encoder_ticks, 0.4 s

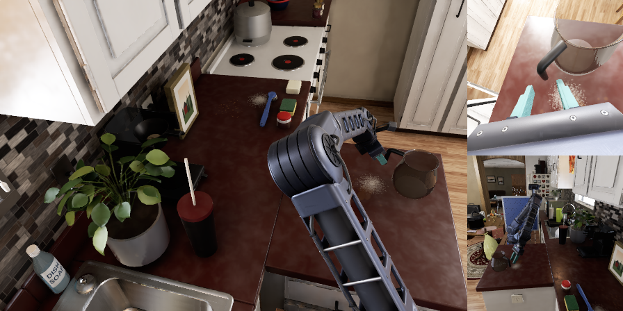R joints -64 40 -64 108 8 38 68, 837 20 96, 31 -45 -84, -87 -48 -6, 46. Camera -151 181 967, 69 27 -67, 28 -95 -9
1315,2499,1318,3277,2136,2477,2820,46

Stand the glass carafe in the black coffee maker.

1373,2506,1350,3273,2144,2441,2786,46
